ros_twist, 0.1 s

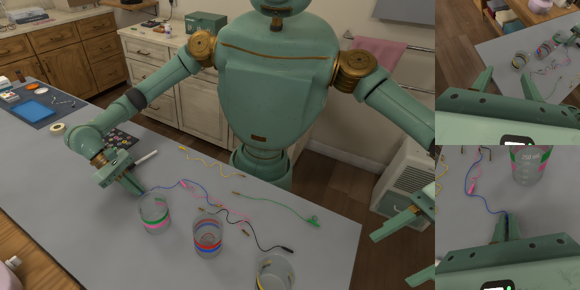R 560 -263 16, 0 69 -72, 100 -1 -1, 7. L 637 320 216, 47 -60 -64, -78 -62 1, 60. Camera 905 130 593, -70 -28 -65, -38 93 0

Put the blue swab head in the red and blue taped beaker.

right_twist: {linear: {x: 0.000, y: 0.000, z: 0.000}, angular: {x: 0.00, y: 0.00, z: 0.00}}
right_gripper: {position: 0.000}
left_twist: {linear: {x: 0.000, y: 0.000, z: 0.000}, angular: {x: 0.00, y: 0.00, z: 0.00}}
left_gripper: {position: 0.060}
